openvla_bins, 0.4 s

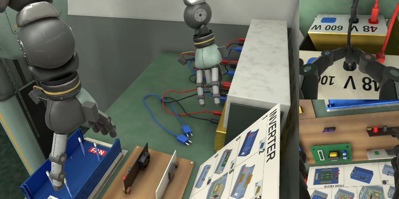R -133 106 483, 7 82 57, 42 -54 73, 126, tips 0 -75 145, 23 74 147, 0 74 147, -23 74 147. L 211 -30 740, 33 88 33, 51 -47 72, 7, tips 0 13 144, 23 -77 145, 0 -12 146, -23 -79 145. Base. Camera 567, -7 -82 -57

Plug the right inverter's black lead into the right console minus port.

128 128 128 128 128 128 255 128 128 128 128 128 128 128 128 128 128 128 128 131 128 127 128 128 128 0 128 128 128 128 128 128 128 128 128 128 128 128 128 128 128
